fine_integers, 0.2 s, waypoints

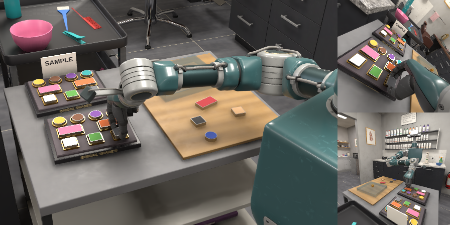R 595 -9 41, -1 0 -100, 94 -34 -1, 26, tips 14 26 124, 24 67 125, 6 66 125, -10 43 56, -22 42 51. Camera -156 518 734, 60 -55 -57, -66 -75 4
59506,-942,4077,-25702,-17976,108,2581,1404,2573,12410,2369,6658,12503,604,6650,12463,-977,4281,5615,-2179,4174,5066

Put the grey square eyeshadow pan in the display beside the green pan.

59515,-928,4032,-25687,-17975,103,2725,1406,2470,12412,2367,6818,12515,604,6799,12464,-998,4219,5602,-2128,4137,5076
